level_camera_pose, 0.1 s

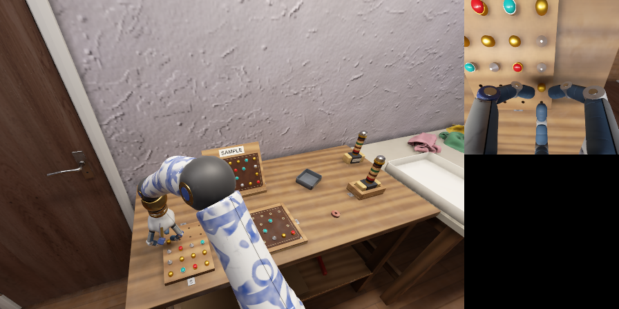R -236 683 445, 1 100 0, -98 1 22, 25, tips 0 -20 133, 17 10 133, -18 10 132. Base. Camera 729, 0 57 82, 100 0 0
R441671361501600500402501522025t500500500i500500500m500500500 B500500500

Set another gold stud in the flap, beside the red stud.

R441672361501600500402501522024m501500500
